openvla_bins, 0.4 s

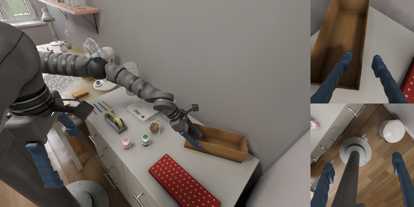R -222 126 375, -3 77 64, 9 64 -76, 124. L 196 169 702, 65 70 30, -31 60 -74, 44. Camera 657, 2 -77 -64

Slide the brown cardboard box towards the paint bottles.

128 128 128 128 128 128 255 128 128 128 128 128 128 8
